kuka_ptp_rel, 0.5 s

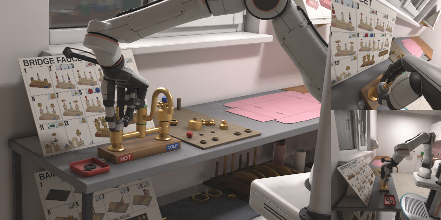R joints -57 32 81 -65 95 86, 509 433 112, 1 1 -100, 68 -73 0, 32, tips 21 38 177, 34 92 178, 9 91 178, -14 61 80, -31 59 72. Torso joints 407. Base. Camera -927 921 559, 88 -39 -26, -39 -92 4

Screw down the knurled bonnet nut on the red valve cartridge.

PTP_REL {A1 1.13, A2 -8.49, A3 12.65, A4 3.51, A5 -22.14, A6 -7.82}
GRIP(41.3)
SET_thumb({thumb_x 0.4, thumb_y -8.8, thumb_z 0.4})
SET_index({index_x 0.3, index_y 6.9, index_z 0.7})
SET_middle({middle_x 0.0, middle_y 7.5, middle_z 0.3})
SET_ring({ring_x 0.6, ring_y -1.4, ring_z 2.8})
SET_little({little_x -1.3, little_y 0.5, little_z 1.0})
